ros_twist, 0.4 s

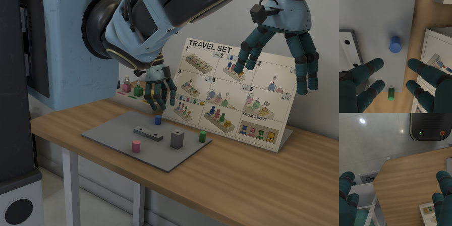R 260 -398 1137, 0 0 -100, 0 100 0, 112, tips 19 -66 131, 19 66 131, -19 66 131, -19 -66 131. L 482 120 846, 6 -29 -96, 97 22 0, 33, tips 18 25 131, 19 -24 131, -19 -24 131, -19 25 131. Base. Camera -348 -750 1350, 64 65 -41, 73 -68 6

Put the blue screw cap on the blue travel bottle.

right_twist: {linear: {x: 0.000, y: 0.000, z: 0.000}, angular: {x: 0.00, y: 0.00, z: 0.00}}
right_gripper: {position: 0.112}
right_thumb: {thumb_x: 0.000, thumb_y: 0.000, thumb_z: 0.000}
right_index: {index_x: 0.000, index_y: 0.000, index_z: 0.000}
right_middle: {middle_x: 0.000, middle_y: 0.000, middle_z: 0.000}
right_ring: {ring_x: 0.000, ring_y: 0.000, ring_z: 0.000}
left_twist: {linear: {x: 0.000, y: -0.001, z: -0.041}, angular: {x: 0.00, y: 0.00, z: 0.00}}
left_gripper: {position: 0.032}
left_thumb: {thumb_x: 0.000, thumb_y: 0.000, thumb_z: 0.000}
left_index: {index_x: 0.000, index_y: 0.000, index_z: 0.000}
left_middle: {middle_x: 0.000, middle_y: 0.000, middle_z: 0.000}
left_ring: {ring_x: 0.000, ring_y: 0.000, ring_z: 0.000}
cmd_vel: {linear: {x: 0.000, y: 0.000}, angular: {z: 0.000}}
